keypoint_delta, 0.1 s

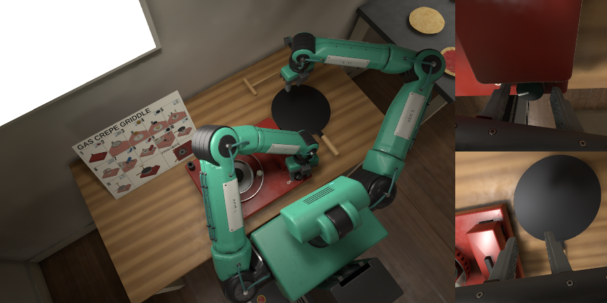R 201 1027 656, 0 100 0, 86 0 52, 36. L 231 1196 360, 6 97 -23, 96 0 29, 52. Base. Camera 1280, -4 93 36, 100 4 0

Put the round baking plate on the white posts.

R500500500 L500498500500500501500499501 B500500500
